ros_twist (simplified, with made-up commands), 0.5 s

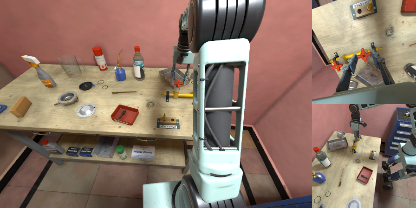R 562 -53 161, 0 0 -100, 16 99 0, 51. Camera 0 128 590, 68 -6 -73, -9 -100 0

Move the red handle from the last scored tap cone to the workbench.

twist: {linear: {x: -0.108, y: 0.009, z: -0.167}, angular: {x: 0.00, y: 0.00, z: 0.00}}
gripper: {position: 0.041}
